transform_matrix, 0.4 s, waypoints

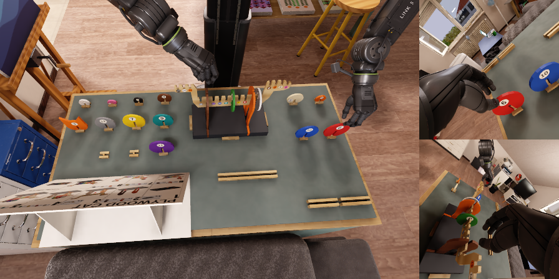R 499 -85 241, 5 11 -99, 27 96 12, 15, tips 13 25 105, 20 53 105, 5 53 105, -8 34 55, -18 32 50. L 538 361 118, 12 1 -99, -99 -8 -12, 15, tips 13 -25 105, 20 -53 105, 6 -53 105, -8 -33 55, -18 -33 50. Base. Camera 931 -64 710, -46 0 -89, -3 100 1
right matrix: -0.961 0.272 0.052 0.499 0.276 0.955 0.107 -0.085 -0.021 0.117 -0.993 0.241; gripper: 0.015; thumb: 0.013 0.025 0.105; index: 0.020 0.053 0.105; middle: 0.005 0.053 0.105; ring: -0.008 0.034 0.055; little: -0.018 0.032 0.050
left matrix: 0.084 -0.989 0.120 0.538 -0.996 -0.083 0.012 0.361 -0.002 -0.120 -0.993 0.118; gripper: 0.015; thumb: 0.013 -0.025 0.105; index: 0.020 -0.053 0.105; middle: 0.006 -0.053 0.105; ring: -0.008 -0.033 0.055; little: -0.018 -0.033 0.050
base: 0.000 0.000 0.000

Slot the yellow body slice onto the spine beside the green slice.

right matrix: -0.728 0.680 0.085 0.510 0.685 0.725 0.071 -0.208 -0.013 0.110 -0.994 0.263; ring: -0.008 0.033 0.055; little: -0.017 0.032 0.050
left matrix: 0.084 -0.989 0.119 0.538 -0.996 -0.083 0.013 0.361 -0.003 -0.120 -0.993 0.118; ring: -0.009 -0.033 0.054; little: -0.018 -0.033 0.049
